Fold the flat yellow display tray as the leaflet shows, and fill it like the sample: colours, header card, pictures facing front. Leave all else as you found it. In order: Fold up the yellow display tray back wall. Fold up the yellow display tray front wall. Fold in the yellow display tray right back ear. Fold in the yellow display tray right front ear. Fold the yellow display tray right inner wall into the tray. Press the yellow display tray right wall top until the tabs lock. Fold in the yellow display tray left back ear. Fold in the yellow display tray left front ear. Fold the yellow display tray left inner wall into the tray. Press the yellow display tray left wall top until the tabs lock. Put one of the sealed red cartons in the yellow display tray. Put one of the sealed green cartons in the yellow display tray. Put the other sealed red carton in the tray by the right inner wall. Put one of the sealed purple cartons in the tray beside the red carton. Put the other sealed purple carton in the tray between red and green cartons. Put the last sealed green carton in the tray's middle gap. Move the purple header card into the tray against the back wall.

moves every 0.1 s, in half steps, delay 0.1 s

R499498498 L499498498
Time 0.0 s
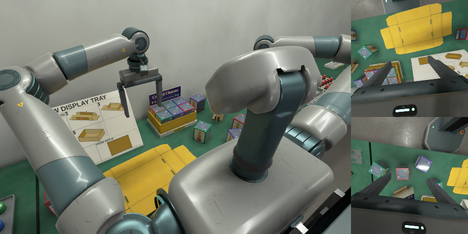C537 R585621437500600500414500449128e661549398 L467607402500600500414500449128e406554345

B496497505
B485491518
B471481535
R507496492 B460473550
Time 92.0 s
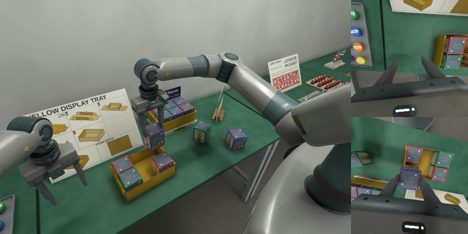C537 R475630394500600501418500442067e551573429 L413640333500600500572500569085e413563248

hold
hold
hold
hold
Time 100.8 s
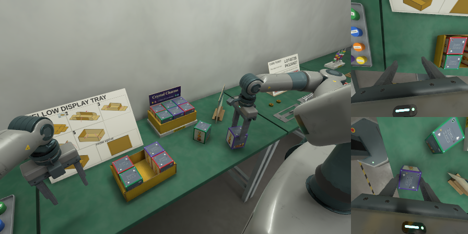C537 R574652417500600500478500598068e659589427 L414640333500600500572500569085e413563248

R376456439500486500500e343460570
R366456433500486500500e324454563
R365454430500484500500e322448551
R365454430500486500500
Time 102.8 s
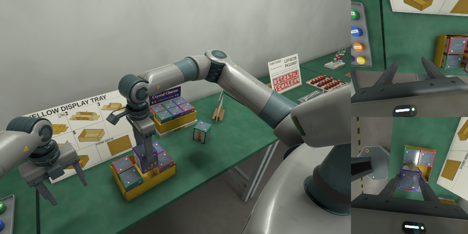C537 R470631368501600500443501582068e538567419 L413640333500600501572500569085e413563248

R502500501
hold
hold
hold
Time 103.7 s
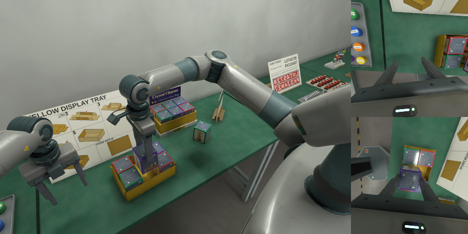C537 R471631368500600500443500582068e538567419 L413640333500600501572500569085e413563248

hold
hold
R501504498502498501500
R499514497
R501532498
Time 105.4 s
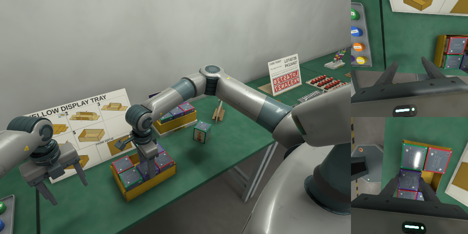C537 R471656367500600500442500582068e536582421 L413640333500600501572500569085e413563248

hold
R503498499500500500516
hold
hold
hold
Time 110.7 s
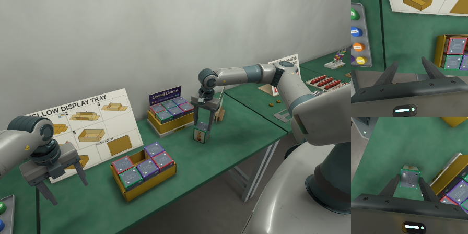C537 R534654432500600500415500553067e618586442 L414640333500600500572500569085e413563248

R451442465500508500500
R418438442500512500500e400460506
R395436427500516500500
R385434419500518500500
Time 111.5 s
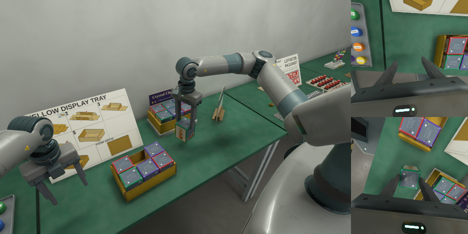C537 R508634415501600500423501564067e588574441 L413640333500600500572500569085e413563248

R377458412501518503500
R376474411501520503500
R371488411499520502500
R371496411499520502500
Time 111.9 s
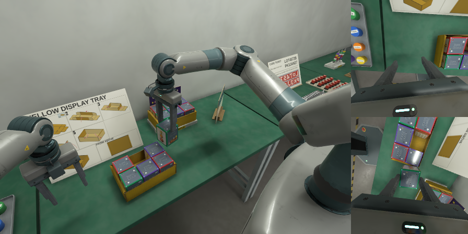C537 R487627400501600500431500572067e564567434 L413640333500600500572500569085e413563248

R371500411499520502500
R392504423501518503500
R427508447501512503500e424498448
R463508472
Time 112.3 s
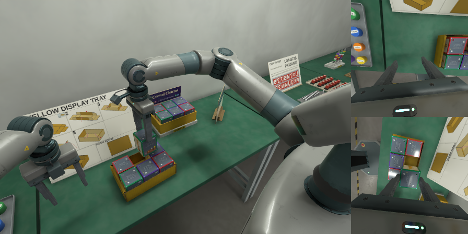C537 R466627386501600499440501580067e542566422 L413640333500600500572500569085e413563248

R489506491501502503500
hold
hold
hold
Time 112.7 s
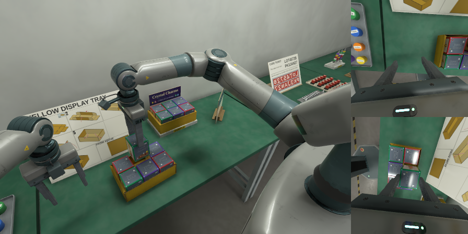C537 R461628382500600500442500582067e537565418 L413640333500600500572500569085e413563248

hold
hold
hold
R505496503
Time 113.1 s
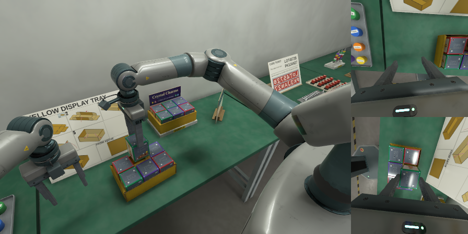C537 R460628382500600500442500582067e537565418 L413640333500600501572500569085e413563248

hold
R506496501
hold
R504498500
hold
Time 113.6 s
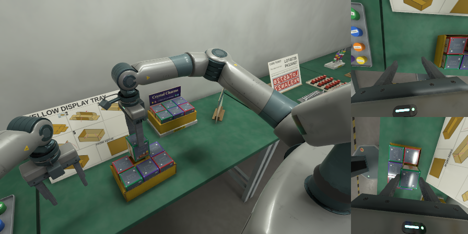C537 R461628382500600500442500582067e538565419 L413640333500600501572500569085e413563248

hold
R499506497
R498516496
R498532495
R499548497
R503560499
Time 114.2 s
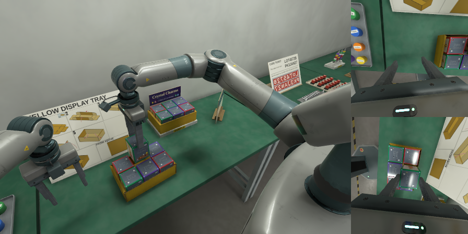C537 R460630382500600500442500582067e537567418 L413640333500600501572500569085e413563248

R503570499
R504572498
R505570496
R505556496
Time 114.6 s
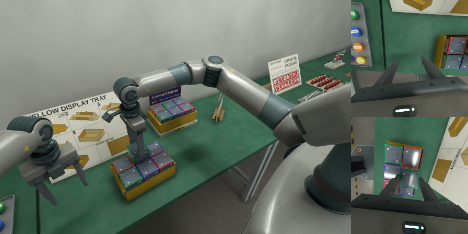C537 R460642382500600500442500582067e536573420 L413640333500600501572500569085e413563248

R505540498
R504526500
R503516499
hold
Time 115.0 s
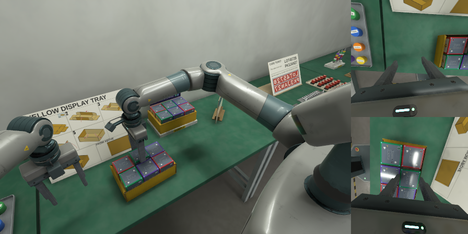C537 R460650381500600500442500582067e536578420 L413640333500600500572500569085e413563248

R503502499
hold
hold
R504498500500500500516
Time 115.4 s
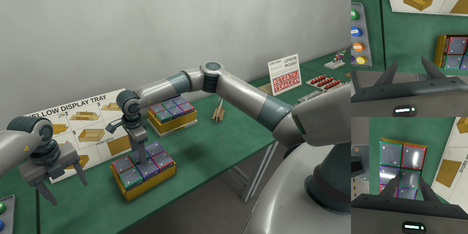C537 R460651381500600500442500582067e536579420 L413640333500600501572500569085e413563248

hold
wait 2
R503486499
R503464499
R519450515500498500497
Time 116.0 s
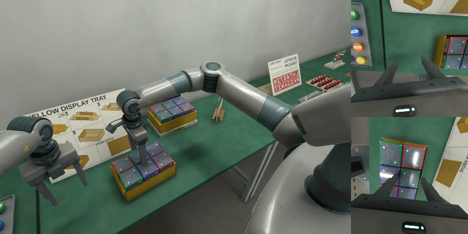C537 R461651381500600500442500582083e536579420 L413640333500600501572500569085e413563248

R548454545500494500496
R580466578500488500500
R604474600500484500497
R613474610500482500500
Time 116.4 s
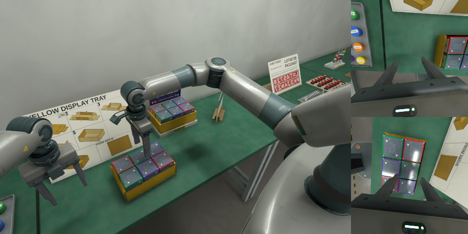C537 R466644387500600500440500580079e543575425 L413640333500600501572499569085e413563248

R614472611500482500497e629490559
R614472611501482498500
R615474609499482497497
R615474609499482497500
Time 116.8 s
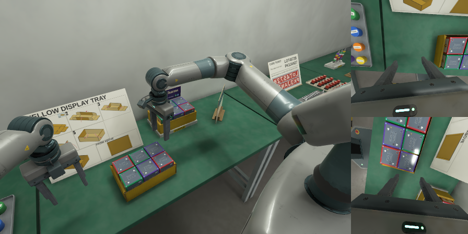C537 R485640406499600500432499573073e565573435 L413640333500600500572500569085e413563248

R614474611500482500497
R616474612501482498500
R616474612501482498497e620504515
R614474611501482498500e617504509
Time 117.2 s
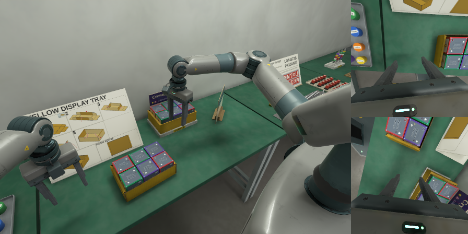C537 R504636424500600500424500565067e587574441 L413640333500600501572500569085e413563248

R613474610500482500497e611504503
R614474611501482498500e607508498
R614474611501482498497e595504494
R614474611501482498500
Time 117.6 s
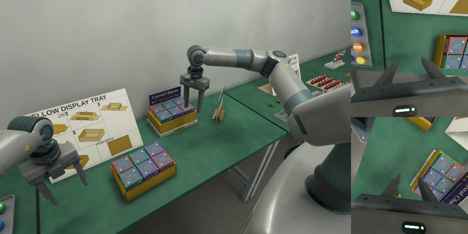C537 R523632443500600500418500557061e607575442 L414640333500600500572500569085e413563248

R614474608501482498497
R614474608501482498500
R614476608503482499497
R614476611503482499500
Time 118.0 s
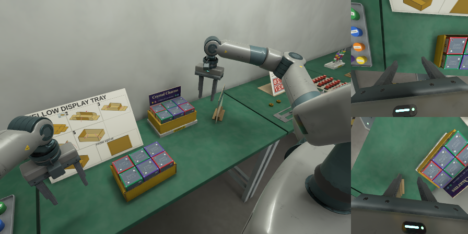C537 R542628462500600499412500548055e622576440 L414640333500600500572500569085e413563248

R614478611503482499497e549500486
R599480593501484498500
R571484565501488498497
R538490535
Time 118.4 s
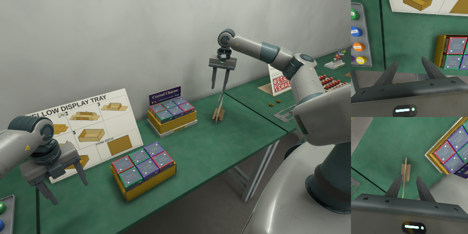C537 R561624480500600500408500539049e632577438 L414640333500600500572500569085e413563248

R515494513503496499497
hold
R499496497502500501497
hold
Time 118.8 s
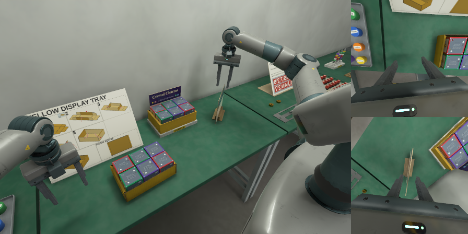C537 R566623485500600500406500535043e633577438 L414640333500600500572500569085e413563248

R499498497500502500497
hold
R501498498500500500497
hold
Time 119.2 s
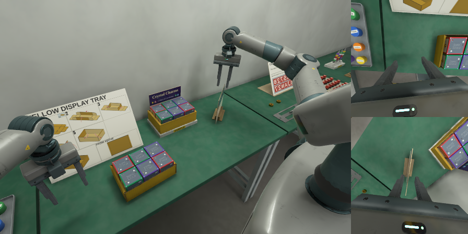C537 R565623485500600500407500536037e633577438 L414640333500600500572500569085e413563248

R501498498500500500497
hold
R502500497500500500497
R504514498
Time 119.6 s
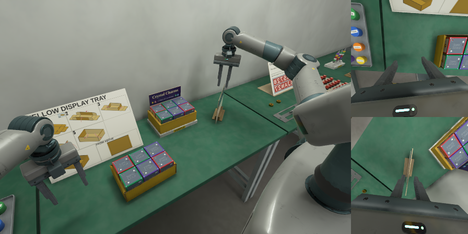C537 R566623485500600500407500536031e633577438 L414640333500600500572500569085e413563248

R506530497501500498494
R506546497
R504556498500500500492
R501558498
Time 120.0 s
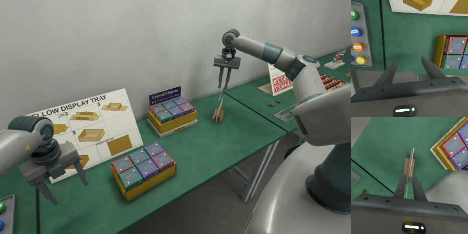C537 R566628485501600500407501536022e634578438 L414640333500600500572500569085e413563248

R501556498
R501540498
R502522497
R500506496
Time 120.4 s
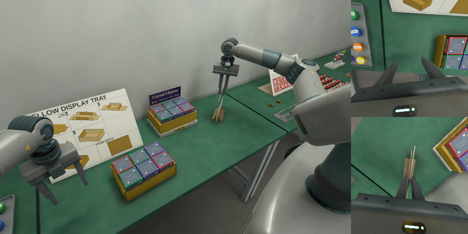C537 R566637485500600500407500536014e636582437 L414640333500600500572500569085e413563248

hold
R499498497
R501498498500500500486
hold
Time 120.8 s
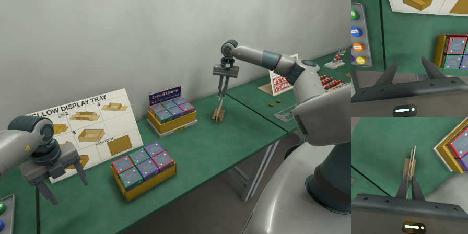C537 R566638485500600500407500536014e636583437 L414640333500600500572500569085e413563248

hold
hold
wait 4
R498498496
R496498495
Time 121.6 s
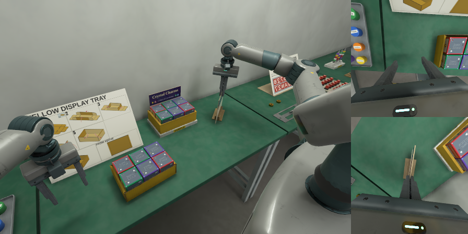C537 R567638485501600500407501536002e636583437 L414640333500600500572500569085e413563248

hold
hold
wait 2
R499484497
R499468497
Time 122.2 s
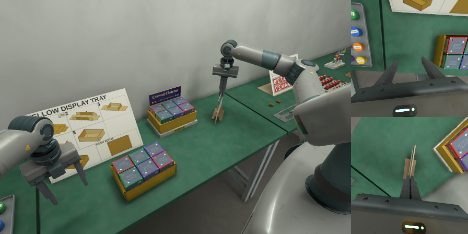C537 R566638484501600500407501536002e636583438 L414640333500600500572500569085e413563248

R499446497
R495434493
R468438471501504498500
R436448443501510498500e461472508
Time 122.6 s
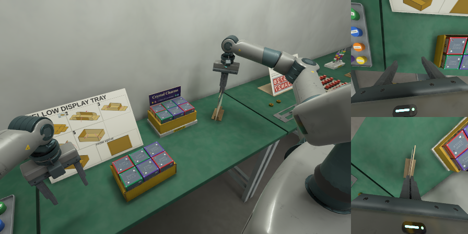C537 R566632484500600500407500536002e635581438 L414640333500600500572500569085e413563248

R405462416501514498500e445474512
R389468403500518500500e435474514
R382470396499518502500e423474514
R380472395499518502500e412470512
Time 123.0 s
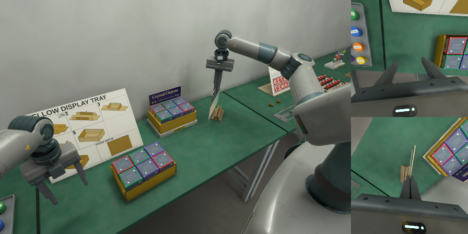C537 R553625473501600501409501542002e628576439 L414640333500600500572500569085e413563248

R380472395499518502500
R380472395499518502500
R380472395499518502500
R381472394499518502500
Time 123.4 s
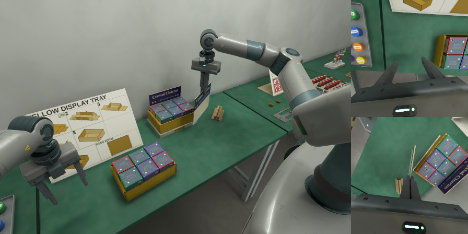C537 R532620456501600501414500552002e613571441 L414640333500600500572500569085e413563248

R382474396500518500500
R382474396500518500500e379464487
R380474395500518500500
R380474395499518502500
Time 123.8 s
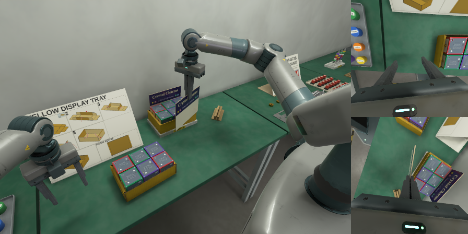C537 R512616439501600500420501561002e594566440 L413640333500600500572500569085e413563248

R380482395499518502500
R382488396499518502500
R382494396499518502500e371478452
R380496395499518502500
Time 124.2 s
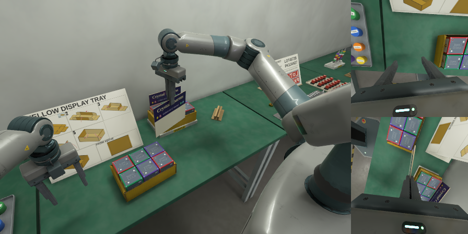C537 R492613422501600500427501569002e573561435 L413640333500600500572500569085e413563248

R380496395501518503500
R380498395501518503500
R382500396501518503500
R387502399499518502500
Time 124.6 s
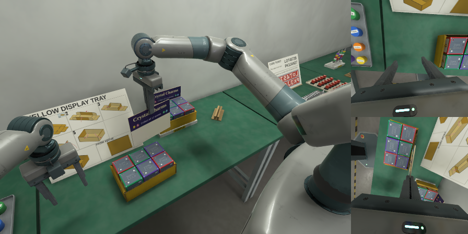C537 R471612405501600500435501576002e552557425 L413640333500600500572500569085e413563248

R414506424502514501500
R449508453
R480506482501504503500
hold
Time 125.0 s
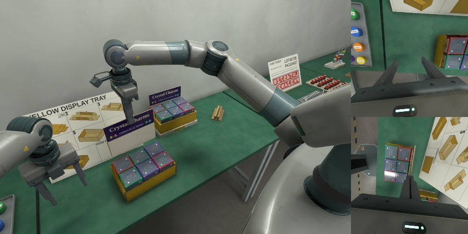C537 R454614390502600501442500581002e535557413 L413640333500600501572499569085e413563248

hold
hold
hold
hold
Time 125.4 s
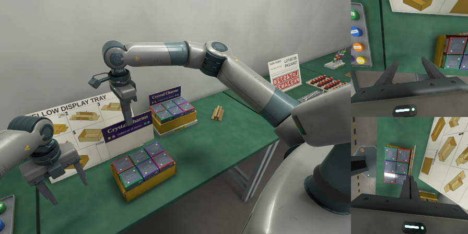C537 R454614390500600500442500582002e535558413 L413640333500600500572500569085e413563248

hold
R506498501
R508498502
hold
